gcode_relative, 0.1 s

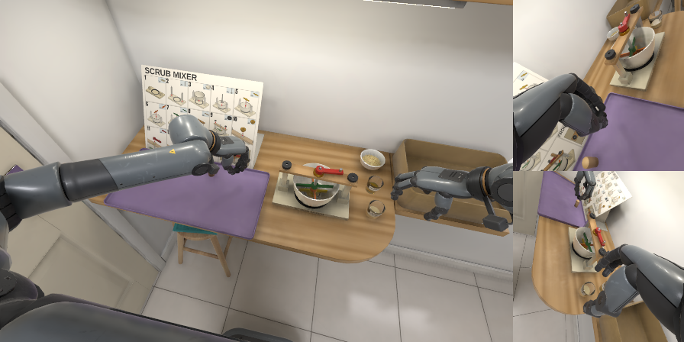R 491 -291 193, 0 0 -100, 62 79 0, 62, tips 16 7 124, 27 86 125, 6 86 124, -13 40 67. L 561 164 128, 2 -1 -100, -76 65 -2, 9, tips 17 -33 123, 25 -59 125, 6 -59 124, -13 -42 56. Base. Head 11 53. Camera 123 15 716, 59 12 -80, 20 -98 0

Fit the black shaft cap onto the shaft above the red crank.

T1 G91 G1 X0.0 Y0.0 Z0.0 A0.0 B0.0 C0.0 S61.8
T2 G91 G1 X2.4 Y-19.7 Z10.0 A-0.2 B0.1 C0.4 S0.0
